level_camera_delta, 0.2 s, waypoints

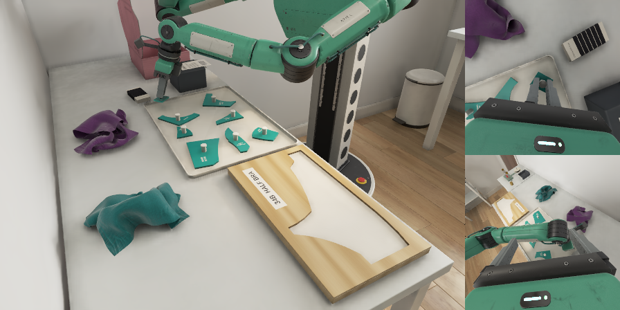R -133 119 1085, -4 64 -77, -99 7 10, 110. L -248 440 1027, -33 94 3, 9 0 100, 15. Base. Camera 501, -2 56 83, 100 3 0

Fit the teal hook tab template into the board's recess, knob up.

R500500500 L511475490500502500497 B500500500
